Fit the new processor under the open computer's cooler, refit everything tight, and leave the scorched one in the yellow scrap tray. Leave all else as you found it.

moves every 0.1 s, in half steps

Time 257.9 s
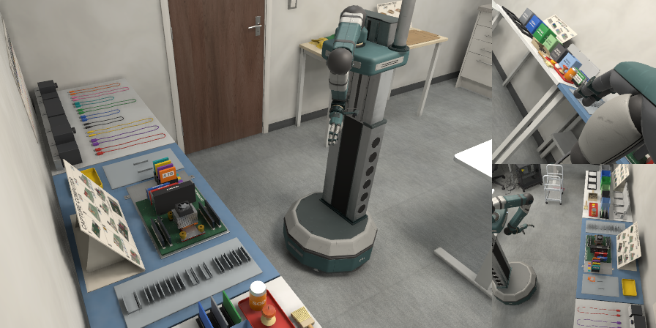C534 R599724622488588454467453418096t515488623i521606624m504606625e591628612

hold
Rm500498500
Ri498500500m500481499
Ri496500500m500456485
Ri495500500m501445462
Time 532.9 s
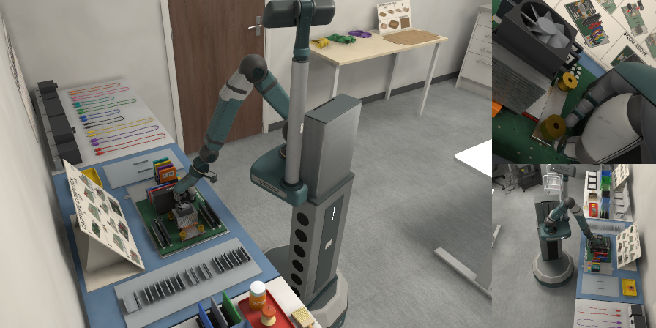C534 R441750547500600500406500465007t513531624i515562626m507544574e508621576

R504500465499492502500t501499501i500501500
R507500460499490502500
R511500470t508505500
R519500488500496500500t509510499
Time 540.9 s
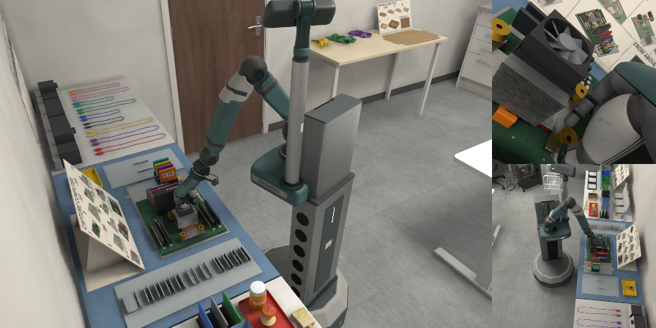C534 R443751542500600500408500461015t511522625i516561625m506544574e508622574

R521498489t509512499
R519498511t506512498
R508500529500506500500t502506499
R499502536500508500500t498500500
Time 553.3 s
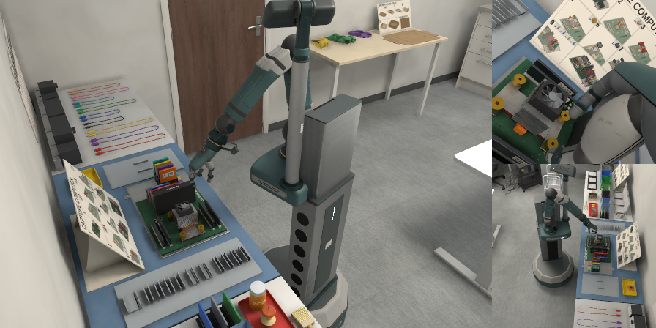C534 R460716540500600500411500454026t515518625i515575625m507543574e545608588

hold
hold
hold
hold
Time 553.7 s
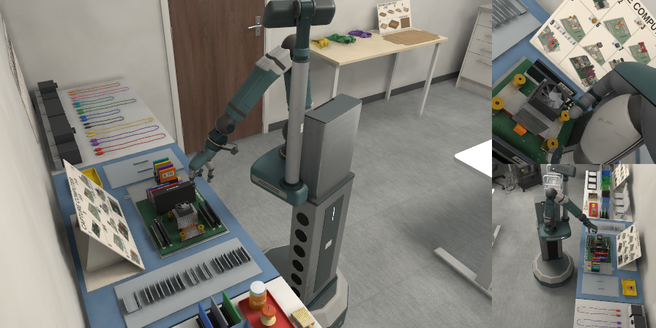C534 R460716540500600500411500454026t515518625i515575625m507543574e545608588

done
